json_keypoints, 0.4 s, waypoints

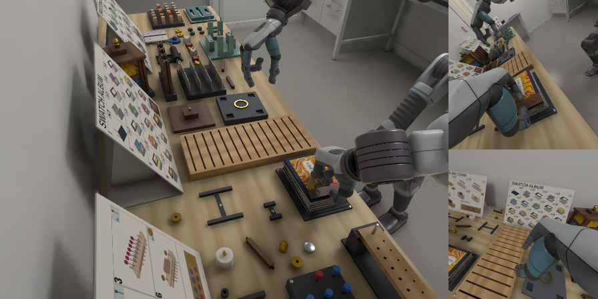R 776 -104 173, 8 42 -91, 98 -18 0, 27, tips 21 25 153, 22 91 155, 9 54 93. L 802 256 59, 1 0 -100, 12 99 1, 6, tips 25 -38 134, 27 -72 135, 9 -56 79. Base. Camera 1244 590 650, -33 -66 -67, -89 45 -1
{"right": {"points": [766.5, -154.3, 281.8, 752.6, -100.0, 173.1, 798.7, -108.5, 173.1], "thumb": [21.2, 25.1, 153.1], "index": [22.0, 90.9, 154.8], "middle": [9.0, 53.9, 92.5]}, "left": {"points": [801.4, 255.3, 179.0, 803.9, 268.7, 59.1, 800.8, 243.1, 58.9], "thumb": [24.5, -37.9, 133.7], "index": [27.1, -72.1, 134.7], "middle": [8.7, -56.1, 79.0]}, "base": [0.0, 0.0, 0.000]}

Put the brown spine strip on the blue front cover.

{"right": {"points": [767.1, -154.0, 281.7, 753.1, -99.8, 173.0, 799.5, -108.2, 173.0], "thumb": [21.4, 25.5, 153.1], "index": [22.0, 90.3, 154.8], "middle": [9.0, 53.8, 92.4]}, "left": {"points": [801.5, 255.4, 173.9, 803.9, 265.7, 53.9, 801.4, 245.9, 53.9], "thumb": [25.3, -47.2, 129.3], "index": [27.9, -68.0, 133.7], "middle": [8.7, -56.1, 78.9]}, "base": [-0.2, -0.3, 0.000]}
